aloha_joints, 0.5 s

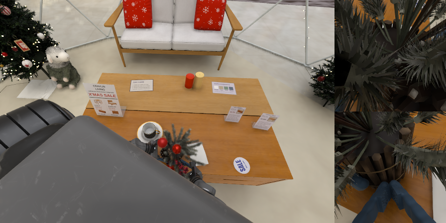R joints 3 20 -68 83 1 -19 24, 304 79 537, 40 65 -65, 85 -53 -1, 0. L joints -14 38 -38 86 -70 19 72, 323 154 552, 48 -67 -57, -82 -58 -1, 106. Camera 80 38 1415, 47 30 -83, 53 -85 0
[-0.241, 0.657, -0.665, 1.509, -1.230, 0.332, 1.252, 0.86, 0.060, 0.356, -1.187, 1.448, 0.023, -0.337, 0.416, 0.00]

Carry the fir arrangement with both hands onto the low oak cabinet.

[-0.238, 0.638, -0.665, 1.488, -1.226, 0.344, 1.240, 1.00, 0.060, 0.354, -1.183, 1.436, 0.017, -0.324, 0.413, 0.00]
